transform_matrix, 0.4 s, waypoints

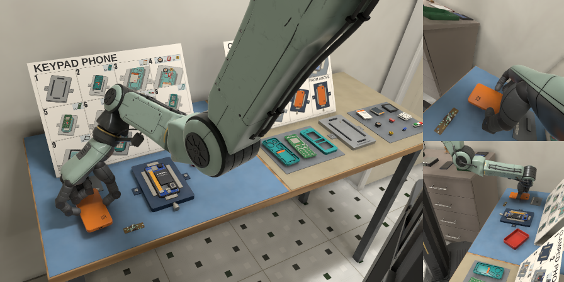R 511 15 28, -24 11 -97, 42 91 0, 32, tips 22 22 132, 22 91 133, 8 54 76, -14 52 68. Camera -8 363 682, 41 -68 -60, -83 -56 7
matrix: -0.876 0.419 -0.238 0.511 0.405 0.908 0.110 0.015 0.262 0.000 -0.965 0.028; gripper: 0.032; thumb: 0.022 0.022 0.132; index: 0.022 0.091 0.133; middle: 0.008 0.054 0.076; ring: -0.014 0.052 0.068

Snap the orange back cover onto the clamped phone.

matrix: -0.874 0.424 -0.239 0.509 0.409 0.906 0.112 0.006 0.264 0.000 -0.965 0.042; gripper: 0.016; thumb: 0.022 0.032 0.130; index: 0.023 0.081 0.130; middle: 0.008 0.053 0.076
